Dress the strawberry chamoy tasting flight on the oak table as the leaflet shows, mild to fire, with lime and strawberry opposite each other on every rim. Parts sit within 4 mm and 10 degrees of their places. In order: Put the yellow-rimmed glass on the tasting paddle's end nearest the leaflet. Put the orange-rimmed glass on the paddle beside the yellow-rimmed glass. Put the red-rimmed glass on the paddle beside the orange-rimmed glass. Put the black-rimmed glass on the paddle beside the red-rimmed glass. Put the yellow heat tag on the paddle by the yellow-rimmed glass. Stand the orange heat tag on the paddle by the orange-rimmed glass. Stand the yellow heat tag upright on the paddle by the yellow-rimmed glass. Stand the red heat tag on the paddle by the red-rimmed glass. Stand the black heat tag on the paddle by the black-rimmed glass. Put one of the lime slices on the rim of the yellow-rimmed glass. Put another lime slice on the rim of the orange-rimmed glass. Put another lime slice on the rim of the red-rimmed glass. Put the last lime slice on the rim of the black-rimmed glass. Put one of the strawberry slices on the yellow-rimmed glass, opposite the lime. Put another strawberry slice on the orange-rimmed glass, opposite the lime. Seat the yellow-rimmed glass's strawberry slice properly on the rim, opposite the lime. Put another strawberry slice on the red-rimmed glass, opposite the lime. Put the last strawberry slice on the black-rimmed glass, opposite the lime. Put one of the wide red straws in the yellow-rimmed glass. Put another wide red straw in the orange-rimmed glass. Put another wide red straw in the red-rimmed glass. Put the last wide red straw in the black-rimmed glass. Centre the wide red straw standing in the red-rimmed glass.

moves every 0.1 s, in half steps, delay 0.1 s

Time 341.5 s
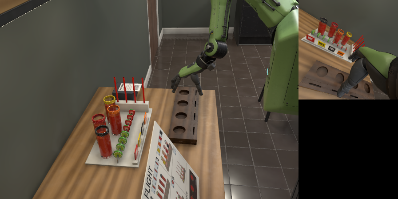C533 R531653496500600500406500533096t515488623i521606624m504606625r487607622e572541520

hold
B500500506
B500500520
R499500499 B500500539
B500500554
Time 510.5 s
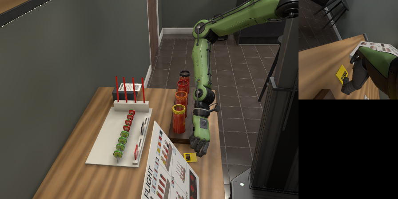C533 R531692446457590491513496401033t515514609i515579609m506544575r490540566e555604531

R471508492507522510500
R476520494505518509500
R486534496502510505500
R495534498501504503500
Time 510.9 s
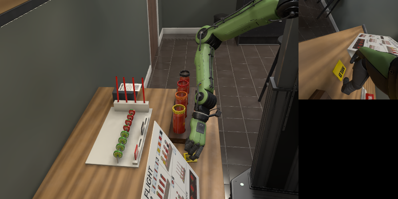C533 R526695445451587500500500400033t515514609i515579609m506544575r490540566e560612529

R499524497501502503500
R501516498
R501512498
R501508498
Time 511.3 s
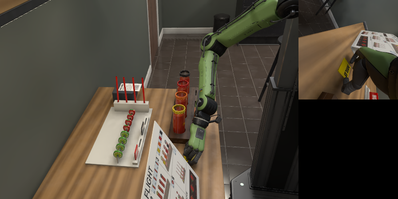C533 R526700445450587501499500400033t515514609i515579609m506544575r490540566e564617528

hold
hold
Rt502505498i501495499
hold
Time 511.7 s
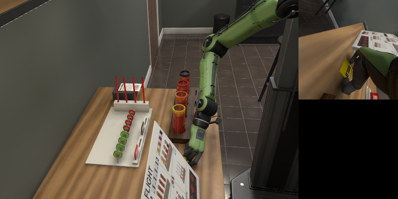C533 R526700445450587501499500400033t515514608i515579609m506544575r490540566e564617528

R499504502
R499504502t500501499i500498499
Rt500503499i501496498m500500498r500500499
Rt500504499i501494498m500500497r500500497
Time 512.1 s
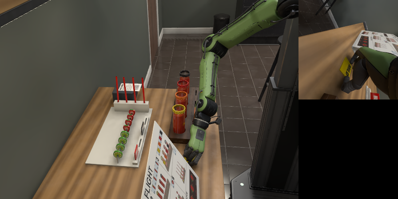C533 R526701445450587500499500400028t516517607i516576608m506544575r490540566e564617528

Rm500500497
Ri501494499m500500497r500500497
Rm500500497r500500497
Rm500500497
Rm500500497r500500497
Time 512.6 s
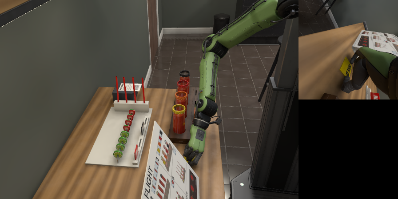C533 R526701445450587500499500400028t516518607i516577608m506544570r490540562e564617528

hold
Rm500500497r500501497
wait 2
R500498500m500501498r500501499
R500496500
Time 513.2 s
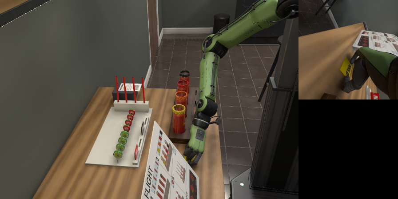C533 R526701445450587500499500400028t516518607i516577608m506544565r490541558e564617528

R500492500500498500500
R500488500
R500486500500498500500
R500488500500498500500
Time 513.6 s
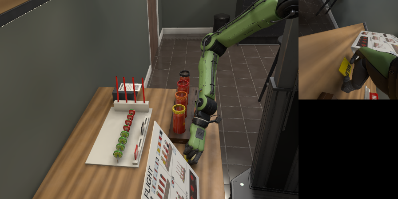C533 R526699445450587500499500400028t516518607i516576608m506545564r490542557e563616528

R500492500
hold
hold
hold
R500494500500502500500
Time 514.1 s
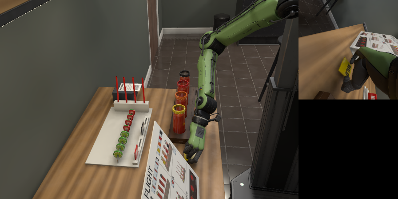C533 R525698445450587500500500400028t516518607i516576608m506545564r490542557e562614529

R499488502503506499500
R497488501503512497500
R497492503502520496500
R495494502502522496500
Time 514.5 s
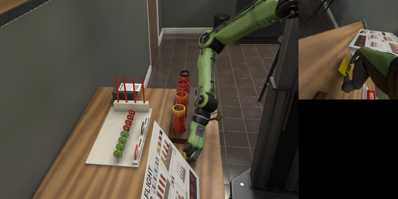C533 R525696445451587504494501400028t516518607i516576608m506545564r490542557e560613528

R497494503503522497500
R496494505503522497500
R496494505503524497500
R496494505502522496500
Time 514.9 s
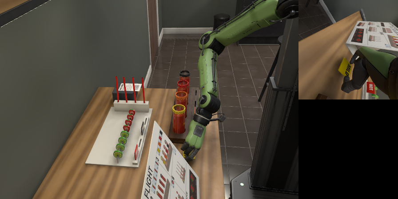C533 R524695447455588513478503402028t516518607i516576608m506545564r490542557e561614527

R498494505501522498500
R497494507503522499500
R498494505503524499500
R498492505501524498500
